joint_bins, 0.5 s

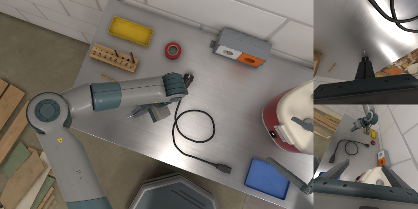R joints 58 21 -35 119 -105 89 -30, 569 29 223, 20 74 -65, 92 9 39, 128. L joints 88 63 -103 111 -89 106 15, 428 456 17, -41 28 -87, -57 -82 0, 3. Torso joints 682. Camera 384 347 1036, 11 6 -99, 52 -86 0

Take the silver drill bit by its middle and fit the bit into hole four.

128 128 128 128 128 128 128 255 146 164 149 145 120 114 125 0 128
